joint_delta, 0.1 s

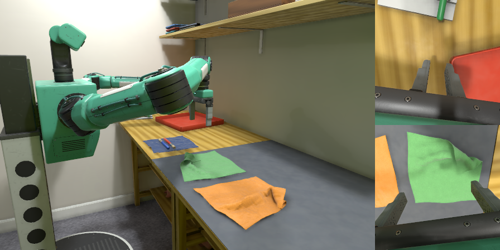R joints 124 64 -106 113 -70 97 -132, 496 -326 210, 0 0 -100, 0 100 0, 110. L joints 106 63 -107 87 77 -90 -85, 637 551 92, 10 32 -94, 95 -31 0, 26. Torso joints 494. Base. Camera -46 -1173 443, 48 84 -25, 87 -50 0

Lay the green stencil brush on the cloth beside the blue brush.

R501500501499501501500500 L499504495425502529421503 T499 B500500500
